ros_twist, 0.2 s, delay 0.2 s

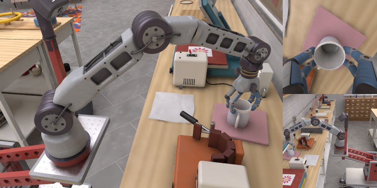R 966 244 97, 1 0 -100, 94 34 1, 69, tips 19 -43 146, 18 41 146, -18 39 146, -18 -41 146. Base. Camera 733 -533 693, -19 80 -58, 98 19 -6

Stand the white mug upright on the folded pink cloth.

twist: {linear: {x: 0.000, y: 0.000, z: 0.002}, angular: {x: 0.00, y: 0.00, z: 0.00}}
gripper: {position: 0.070}
thumb: {thumb_x: 0.007, thumb_y: -0.178, thumb_z: 0.045}
index: {index_x: -0.012, index_y: 0.243, index_z: 0.088}
middle: {middle_x: -0.012, middle_y: 0.242, middle_z: 0.093}
ring: {ring_x: -0.012, ring_y: -0.237, ring_z: 0.081}
cmd_vel: {linear: {x: 0.000, y: 0.000}, angular: {z: 0.00}}
